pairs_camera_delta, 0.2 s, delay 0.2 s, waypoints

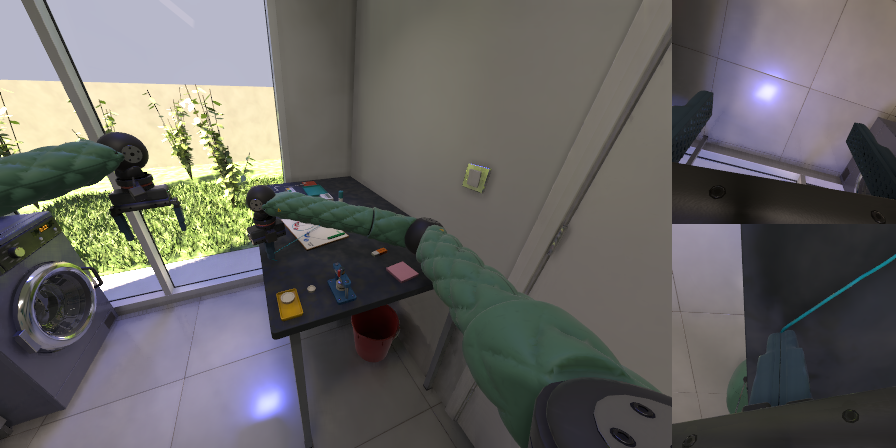R -227 108 781, 0 88 48, 80 -29 53, 0. L -489 19 613, -1 88 47, -90 21 -39, 110. Camera 510, 1 -88 -48

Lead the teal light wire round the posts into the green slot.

R: position x=-3 y=+3 z=-10 rotation rx=-0.5 ry=+3.4 rz=+2.3 grip=+1 | L: position x=+0 y=+0 z=+0
